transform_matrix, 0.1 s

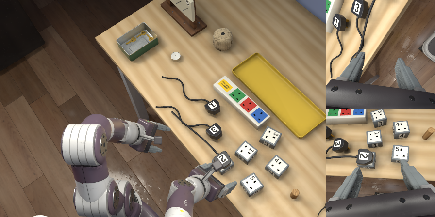R 367 102 119, 64 12 -76, 27 -96 8, 82. L 283 325 89, 52 -7 -85, -77 -45 -44, 66. Camera 151 -188 1293, 14 45 -88, 85 -51 -12
right matrix: 0.717 0.270 0.643 0.367 0.255 -0.960 0.119 0.102 0.649 0.078 -0.757 0.119; gripper: 0.082
left matrix: 0.354 -0.774 0.524 0.283 -0.890 -0.451 -0.066 0.325 0.288 -0.444 -0.849 0.089; gripper: 0.066

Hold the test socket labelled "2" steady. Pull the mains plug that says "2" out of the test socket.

right matrix: 0.638 0.107 0.763 0.366 0.097 -0.994 0.058 0.138 0.764 0.037 -0.644 0.099
left matrix: 0.086 -0.870 0.486 0.298 -0.982 -0.155 -0.104 0.310 0.166 -0.469 -0.868 0.101
